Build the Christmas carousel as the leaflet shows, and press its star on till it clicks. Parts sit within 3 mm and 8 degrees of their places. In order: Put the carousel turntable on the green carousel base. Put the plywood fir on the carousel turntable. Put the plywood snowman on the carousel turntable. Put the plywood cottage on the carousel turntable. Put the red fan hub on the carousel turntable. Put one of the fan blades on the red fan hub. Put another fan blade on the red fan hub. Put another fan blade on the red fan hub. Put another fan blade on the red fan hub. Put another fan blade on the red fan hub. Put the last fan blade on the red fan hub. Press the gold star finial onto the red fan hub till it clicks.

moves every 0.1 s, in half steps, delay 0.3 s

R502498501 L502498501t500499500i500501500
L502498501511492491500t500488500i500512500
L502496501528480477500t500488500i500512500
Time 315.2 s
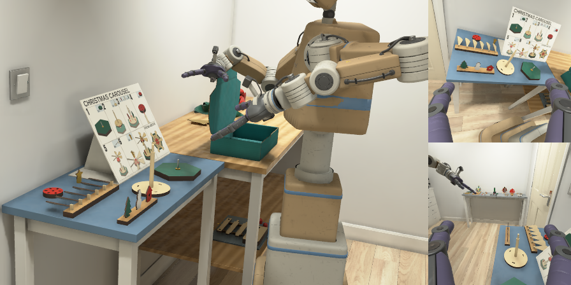C516 R497583751477507403403502523126t500426646i500574647e564594830 L516591625433550555541463584126t500575646i500426647e618537582

L502496501544466463500t500490500i500511500
L504498501558456453500t500493500i500511500
L504498501566452449500t500494500i500511500
L502496501571448446500t500495500i500511500
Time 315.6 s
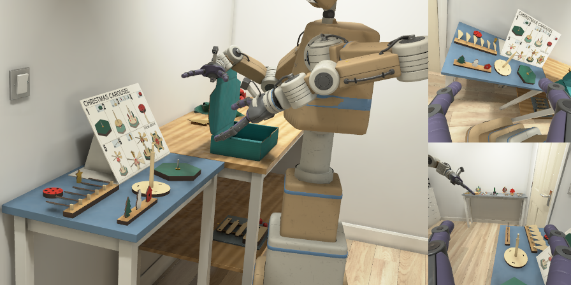C516 R497583751477507403403502523126t500426646i500574647e564594830 L516591625433550555527448581109t500563646i500437647e617537582

L502498501569450445500t500494500i500511500
L503498503569450445500t500493500i500511500e498500499
L501496502569450445500t500492500i500511500
L502496501569450445500t500492500i500512500
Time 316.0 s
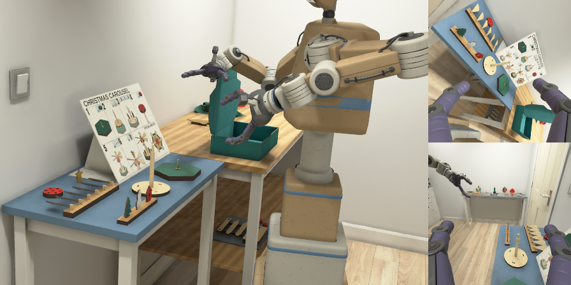C516 R497583751477507403403502523126t500426646i500574647e564594830 L516591625433550555475415546089t500556647i500450647e617535582

L502498501569450445500t500492500i500512500
L504498501569448445500t500492500i500512500
L504498501567450445500t500493500i500506500
L502496501569450445500t500489500i500506500
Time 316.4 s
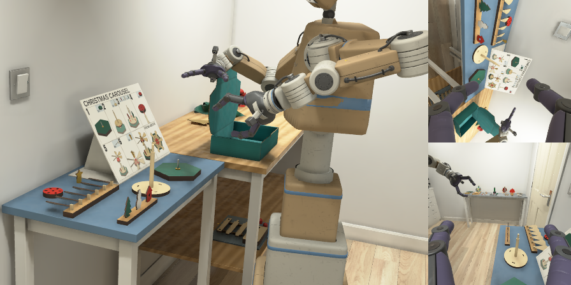C516 R497583751477507403403502523126t500426646i500574647e564594830 L516591625433550555434426486065t500546647i500464647e616534582

L502496501569450445500t500488500e496500499
L502498501569448444500t500495499i500502499
L502498501569450445500t500490497i500516495
L503498503569450445500t500498499i500502499
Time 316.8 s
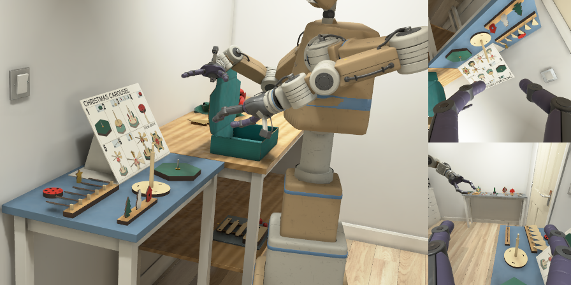C516 R497583751477507403403502523126t500426646i500574647e564594830 L516591625432550554429477433045t500534647i500473647e616532582

L504498501569450445500t500490498i500513496
L502496501569450445500t500500501i500493502
L502496501569450445500
L502498501569450445500e496500499
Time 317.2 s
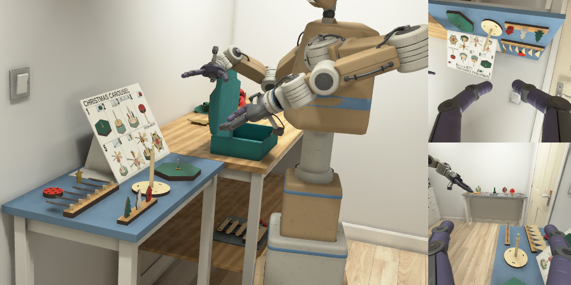C516 R497583751477507403403502523126t500426646i500574647e564594830 L516591625433550554463541417028t500526645i500481645e615531582

L502498501568450447500
L502496501569450445500
L504496501569450445500
L503498503569450445500
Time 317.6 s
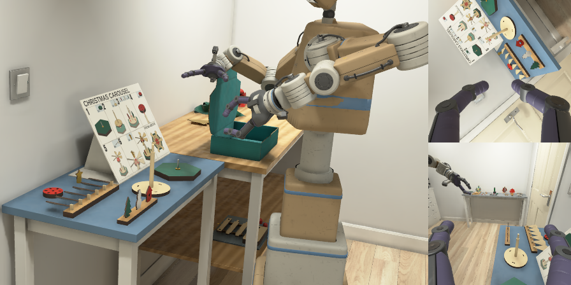C516 R497583751477507403403502523126t500426646i500574647e564594830 L516591625433550555516582445033t500525646i500476646e615530582

L502498501569450445500
L502498501569450445500
L502498501561454451500e498500499
L504496501550462459500
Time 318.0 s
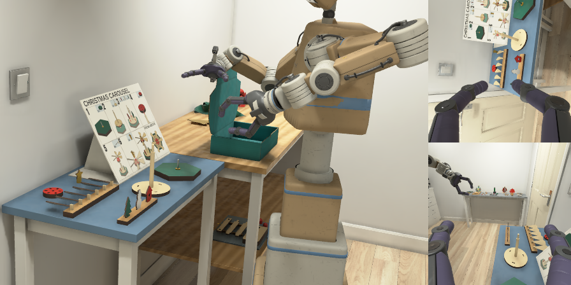C516 R497583751477507403403502523126t500426646i500574647e564594830 L516591625433550555561579504033t500525646i500476646e614528582

L504496501535474473500
hold
hold
hold
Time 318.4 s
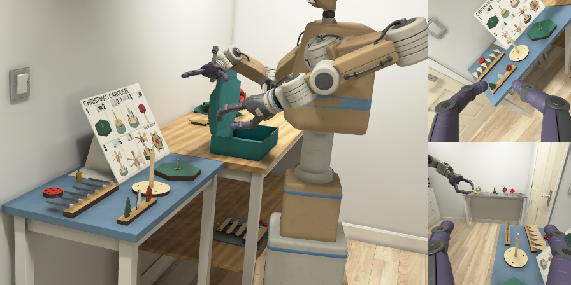C516 R497583751477507403403502523126t500426646i500574647e564594830 L516591625433550554574543551033t500525646i500476646e614527582

L502498501500500500500
R504496501 L502496501
R504488501e500490500 L502488501e492482498
R501474502e500474500 L502474501e486456498
R501458502e498460499 L501458502e484440499
R504448501e498456499 L501448502e489434503
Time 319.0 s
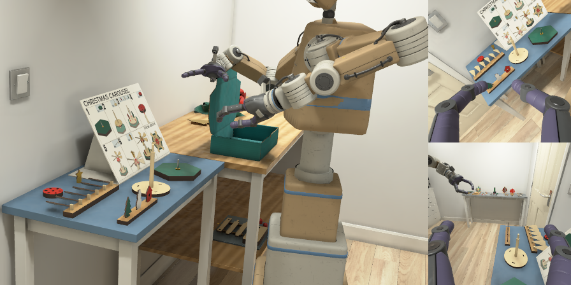C516 R497583751477507403403502523126t500426646i500574647e564594830 L516591625432550555574540555033t500525646i500476646e614527582

R504446501e496456499 L504444501e493436504
R502450501e498456499 L504450501e491442502
R502452501e498454499 L502452501e489444501
R504458501e500456500 L502456501e490448499
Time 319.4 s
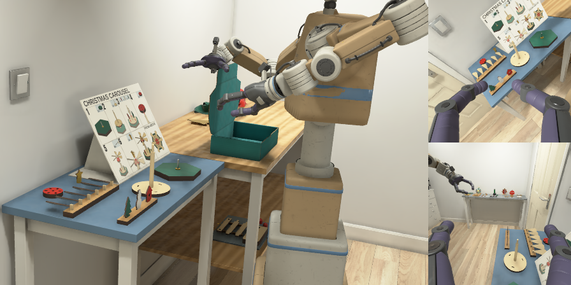C516 R497573751477507403403502523126t500426646i500574647e564587830 L516582625433550554574540555033t500525646i500476646e611515582

R504458501e500458500 L504456501e490450499
R502456501e500458500 L504456501e490450499
R502458501e500458500 L502460501e488450498
R504468501e502462499 L502468501e483456495
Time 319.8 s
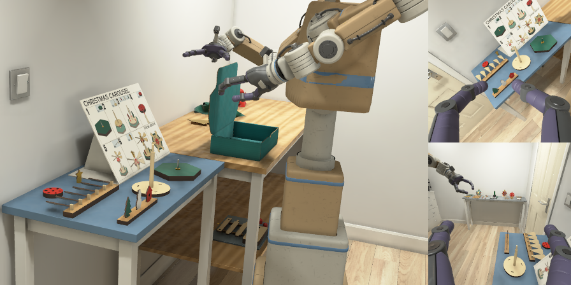C516 R497564751477507403403502523126t500426646i500574647e564577830 L516572625433550554574540555033t500525646i500475646e609503583

R504482501e502476499 L502482501e485470493
Le490488497
hold
hold
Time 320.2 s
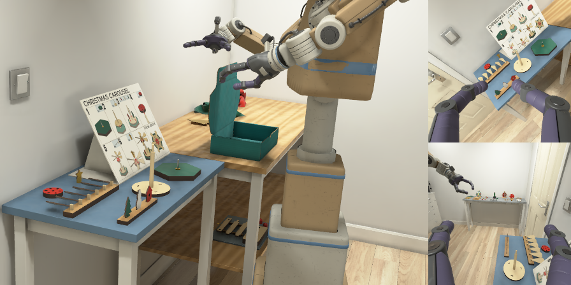C516 R497556751477507403403502523126t500426646i500574647e564568830 L516564625433550555574540555033t500525646i500475646e607492582

R501496502
hold
B500501497
B500505491
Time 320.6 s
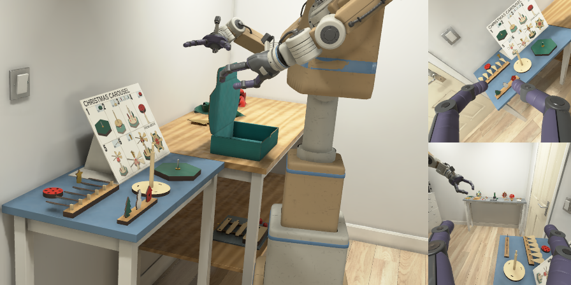C516 R497556751477507403403502523126t500426646i500574647e565567830 L516565625433550555574540555033t500525646i500475646e606491582

B500509482
L502498499 B499514473
B499518464
B500522456
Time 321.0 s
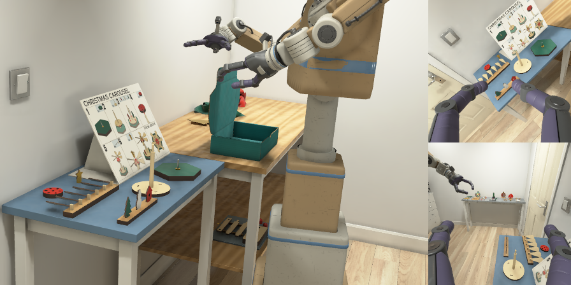C516 R498556752475507403403502525126t500426646i500574647e566567829 L514564626433550556574540554033t500525646i500475646e604491581

B500526449
B500530441
B500532436
B500534430
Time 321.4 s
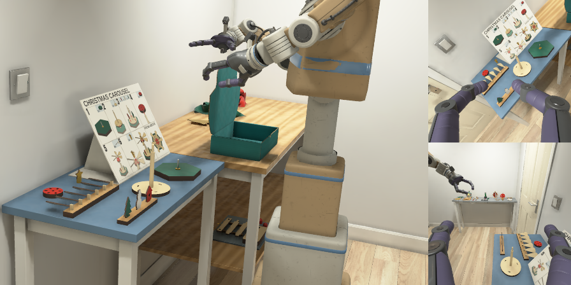C516 R502556755464507407407502536126t500426646i500574647e577567824 L504564627440550563580540545033t500525646i500475646e590491573

B501537425
B501539423
B501541419
B501541418
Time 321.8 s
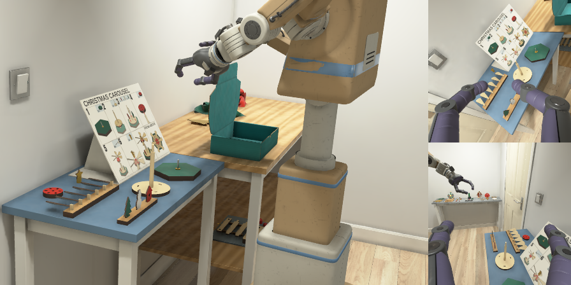C516 R510556758447507416416502553126t500426646i500574647e596567812 L487564632454550574587540528033t500525646i500475646e562491563

B501541418
B501542416
B500541419
B500539422
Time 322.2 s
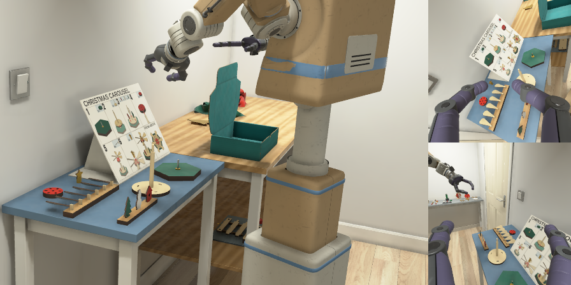C516 R520556759428507431431502572126t500426646i500574647e616567792 L467564643473550582592540506033t500525646i500475646e524491558

B501537425
B501535430
B500534432
B500530440
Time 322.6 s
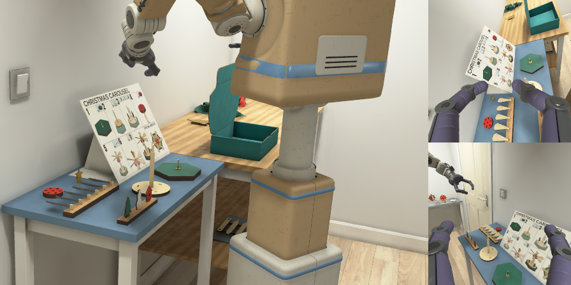C516 R530556758414507450450502587126t500426646i500574647e632567766 L451565658494550587590540484033t500525646i500475646e485491562

B500527446
B500524453
B500520461
B500516468
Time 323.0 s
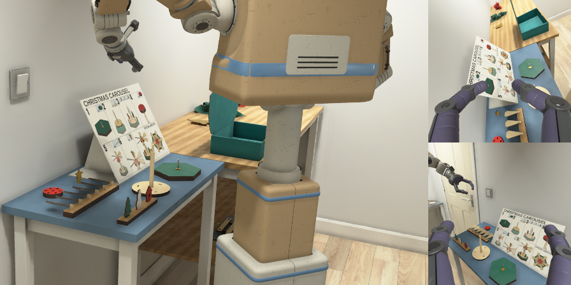C516 R538556756406507468468502595126t500426646i500574647e640567743 L441565673511550586586540467033t500525646i500475646e455491573

B499511477
B499507486
hold
hold
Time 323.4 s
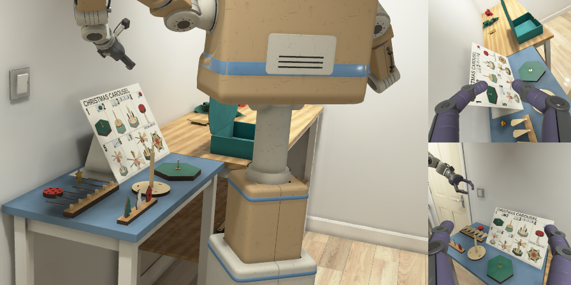C516 R542556754403507479479502598126t500426646i500574647e642567728 L437565682520550584581540457033t500525646i500475646e438491582

hold
hold
hold
hold
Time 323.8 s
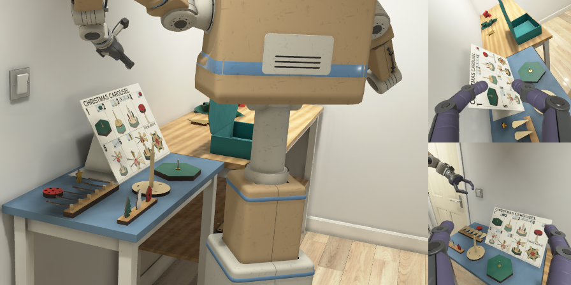C516 R543556753402507480480502598126t500426646i500574647e642567725 L436564683521550584581540456033t500525646i500475646e434490584

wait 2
L509520498494500498500
L517546499489498495500
L523570501485498493500
L527586500481498492500
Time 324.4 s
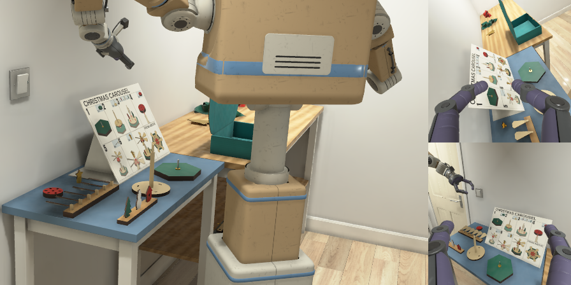C516 R543556753402507480480502598126t500426646i500574647e642567725 L436564683521550584581540456033t500525646i500475646e434491584

L528594498480498490500
L528594498478496489500
L530592499478496491500
L532594499478498491500
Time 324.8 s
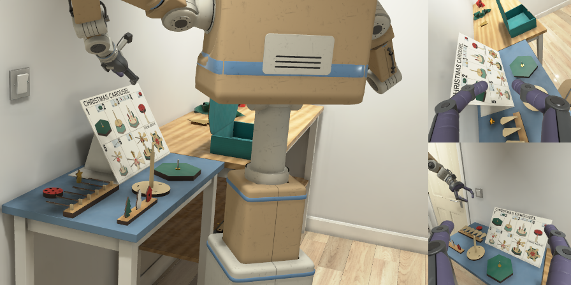C516 R543556753402507480480502598126t500426646i500574647e642567725 L440579684523557579583531454033t500525646i500475646e426497589

L530594499478498491500
L528592498480498492500
L528586498480498492500
L525580499481496492500
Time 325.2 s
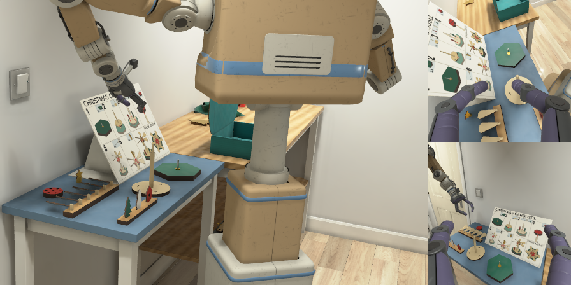C516 R543556753402507480480502598126t500426646i500574647e642567725 L446600684526567570586517451033t500525646i500475646e415511600

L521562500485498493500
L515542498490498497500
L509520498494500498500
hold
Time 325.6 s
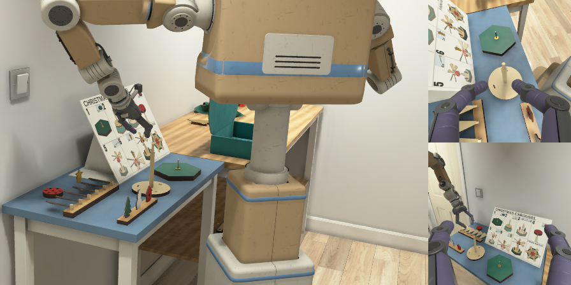C516 R543556753402507480480502598126t500426646i500574647e642567725 L452620684530574560587504452033t500525646i500475646e410525611

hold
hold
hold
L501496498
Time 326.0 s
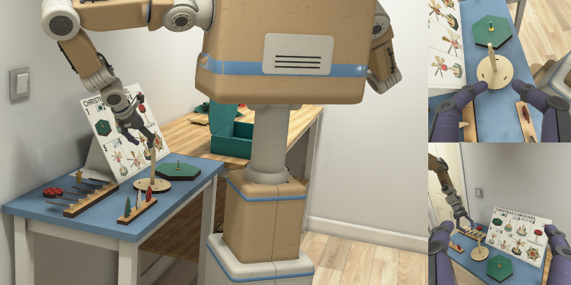C516 R543556753402507480480502598126t500426646i500574647e642567725 L454626683531576556587500451033t500525646i500475646e409530614

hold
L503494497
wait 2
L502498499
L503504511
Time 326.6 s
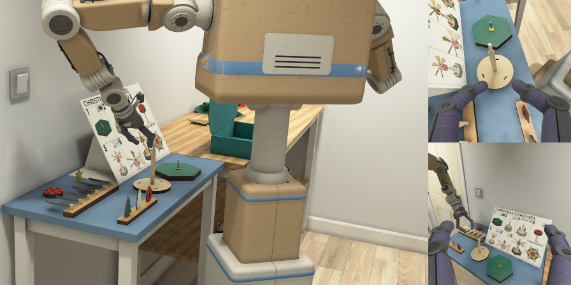C516 R543556753402507480480502598126t500426646i500574647e642567725 L454626683531577556587500452033t500525646i500475646e409529614

L505512531
L507522546
L510530555499498502500
L512532552
L514532538500500500500
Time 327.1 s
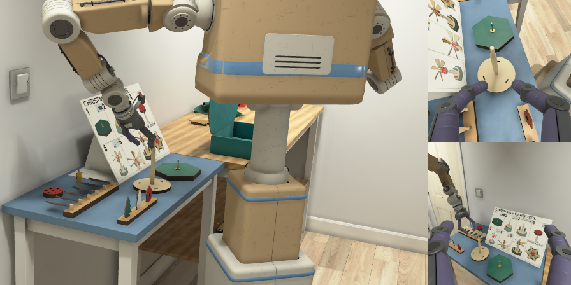C516 R543556753402507480480502598126t500426646i500574647e642567725 L454628688531576556587500451033t500525646i500475646e409532616

L515530527e505532539
L516530524
L516530524
L515528519
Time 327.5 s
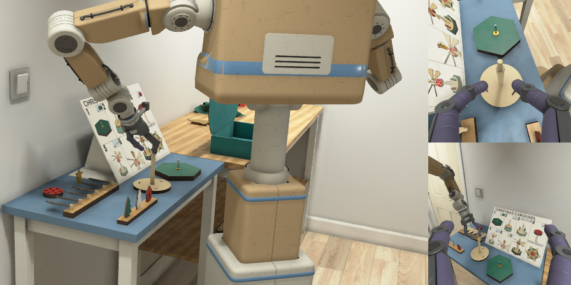C516 R543556754402507480480502598126t500426646i500574647e642567725 L457636698531577556588500452033t500525646i500475646e410541625

L511518514
hold
hold
hold
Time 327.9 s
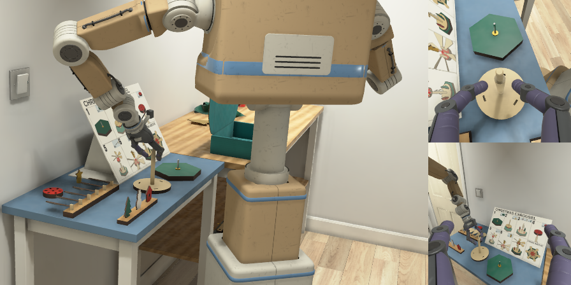C516 R543556754402507480480502598126t500426646i500574647e642567725 L460642703531577556588500452033t500525646i500475646e412548632

L501498498
Lt500496500i500504500
hold
Lt500496500i500504500
Lt500496500i500504500
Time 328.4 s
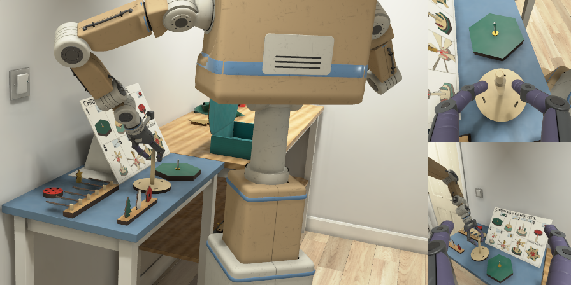C516 R543556753402507480480502598126t500426646i500574647e642567725 L460643703531577556588500452033t500525646i500476646e412549633

Lt500496500i500504500
Lt500496500i500504500
Lt500496500i500504500
Lt500496500i500504500
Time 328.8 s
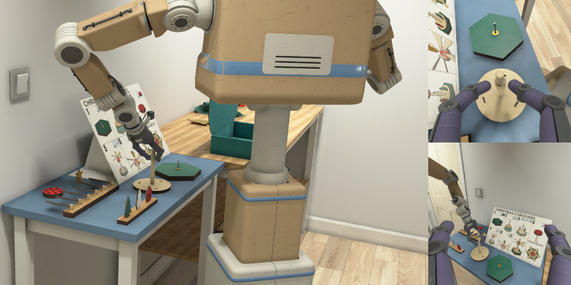C516 R543556753402507480480502598126t500426646i500574647e642567725 L460643703531577556588500452023t500520646i500481646e412549633

Lt500496500i500504500
Lt500496500i500504500
Lt500501500i500502500
Lt500492496i500514494
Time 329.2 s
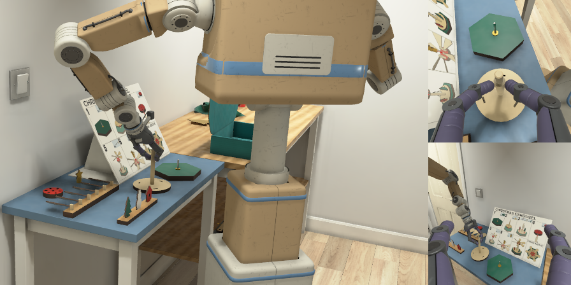C516 R543556753402507480480502598126t500426646i500574647e642567725 L460643703531577556588500452013t500515646i500485646e412549633

Lt500482491i500527486
Lt500474486i500535478
L502494499
L503478505500504500500
L504462516500512500500
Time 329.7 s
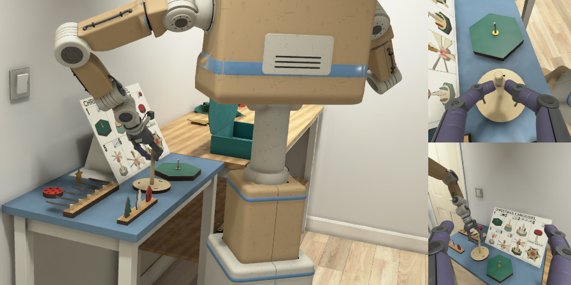C516 R543556754402507480480502598126t500426646i500574647e642567725 L460643703531577556588500452008t500513645i500488646e412549633

L505456533500522500500
L506454550500532500500
L507454559500536500500
L507458559500536500500
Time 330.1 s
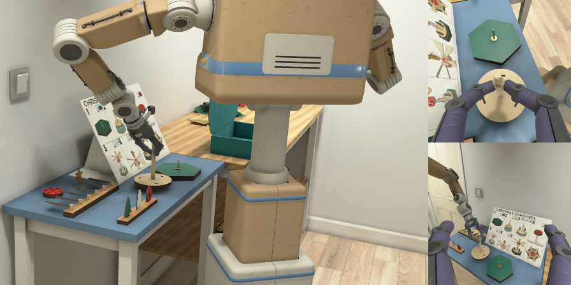C516 R543556753402507480480502598126t500426646i500574647e642567725 L460638706534577554585500447007t500512645i500488646e411547633

L506462556500536500500
L507466554500534500500
L506474543499526502500
L505482531499518502500e511488547
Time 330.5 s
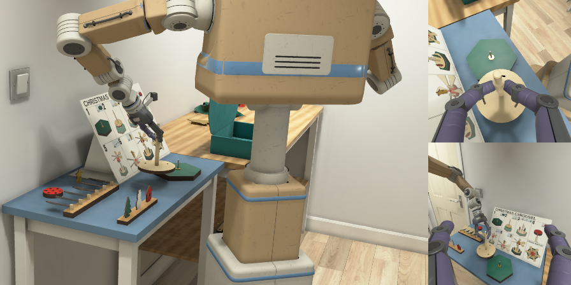C516 R543556754402507480480502598126t500426646i500574647e642567725 L462629718547576544568500427007t500512645i500488646e411543643

L504488514e506490529
hold
hold
hold
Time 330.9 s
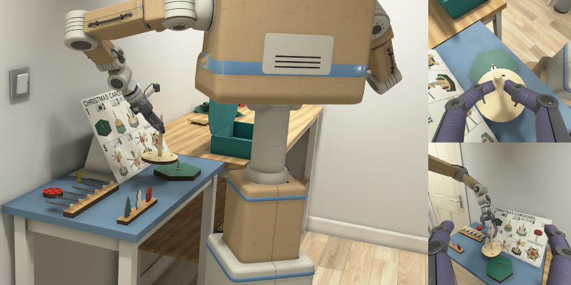C516 R543556754402507480480502598126t500426646i500574647e642567725 L463625727554577535554500416007t500512645i500488646e413541655

L519498520500502500500
L540500541
L555500559501504498500
L561502562
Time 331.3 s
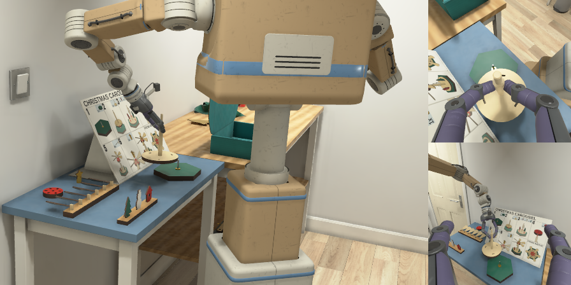C516 R543556753402507480480502598126t500426646i500574647e642568725 L463625727554577535554500416007t500512645i500488646e413541655

L550504549502502501500
L533508531502502501500
L514510510
L504510501
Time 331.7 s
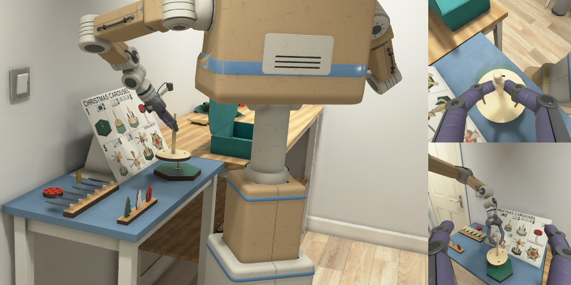C516 R543556754402507480480502598126t500426646i500574647e642567725 L475626740556576533552500414007t500512645i500488646e420544667

L501512498
L501514498
L499522496
L498536493
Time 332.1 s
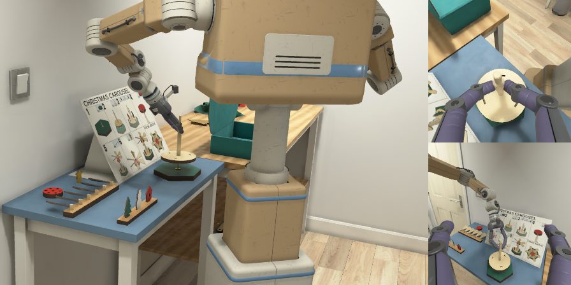C516 R543556753402507480480502598126t500426646i500574647e642568725 L478629742556576533551500414007t500512645i500488646e424547672

L498544493
L501530498t500483491i500527483
L499516496
L501504496t500503504i500498504
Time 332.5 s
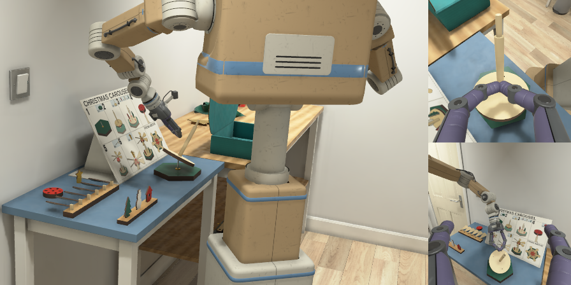C516 R543556754402507480480502598126t500426646i500574647e642567725 L478634742556576533551500414000t500506642i500495643e425549672

hold
Lt500500502i500500502
Lt500498500
Lt500489495i500516492
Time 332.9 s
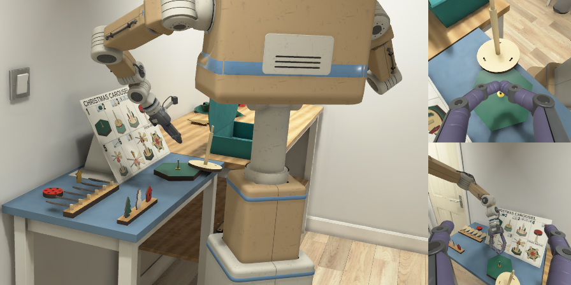C516 R543556754402507480480502598126t500426646i500574647e642568725 L478638742556576533551500414000t500507645i500494645e427552673

Lt500480489i500529482
L501490496t500484491i500524486
L501476496t500492496i500513493
L499464498t500499499i500503498
L499458498t500501499i500502499
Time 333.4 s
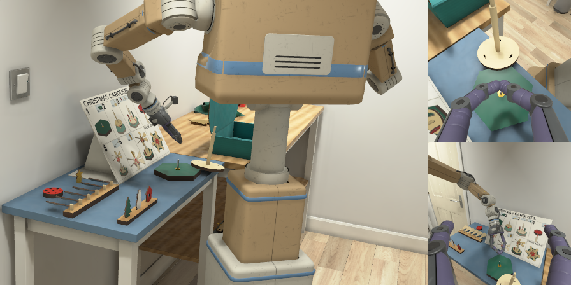C516 R543556754402507480480502598126t500426646i500574647e642568725 L478637742556576533551500414000t500506645i500495646e427552673

L501458498t500500499i500502499
L501462496
L501468496
hold
